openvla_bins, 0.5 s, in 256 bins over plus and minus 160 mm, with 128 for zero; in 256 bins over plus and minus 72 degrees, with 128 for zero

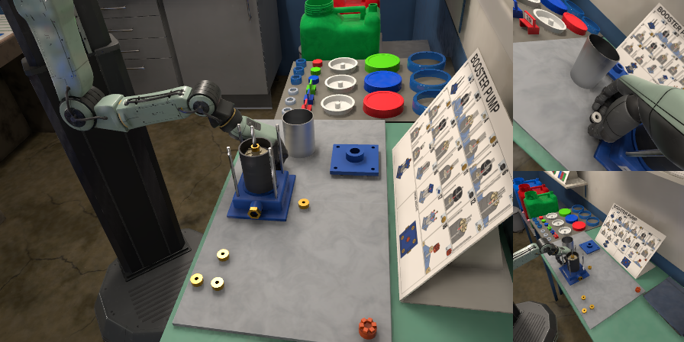R 25 -21 1195, 13 78 61, 99 -9 -9, 31, tips 19 31 149, 31 81 150, 9 80 150, -13 48 80. Base. Camera 1548, -13 -78 -61

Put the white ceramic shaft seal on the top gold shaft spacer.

128 128 128 128 128 128 35 128 135 128 128 121 128 128 122 128 128 128 128 128 128 128
